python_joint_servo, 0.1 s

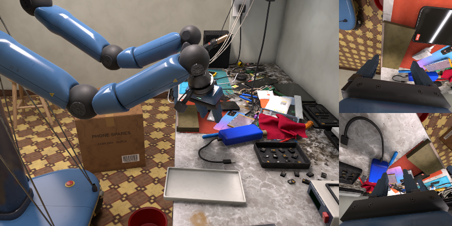R joints 2 48 71 23 -101 -47, 733 -151 83, 28 37 -88, -80 60 0, 41. L joints -16 52 63 20 -107 -66, 674 -26 68, 2 -35 -94, 100 3 1, 87. Torso joints 469. Camera 632 -880 474, -3 88 -47, 100 3 0
right.servo_j([0.031, 0.841, 1.237, 0.400, -1.765, -0.813])
right.gripper.move(0.041)
left.servo_j([-0.272, 0.906, 1.096, 0.351, -1.868, -1.149])
left.gripper.move(0.087)
torso.move(0.469)

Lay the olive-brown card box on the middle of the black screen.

right.servo_j([0.031, 0.841, 1.238, 0.400, -1.764, -0.812])
left.servo_j([-0.282, 0.888, 1.107, 0.353, -1.877, -1.171])
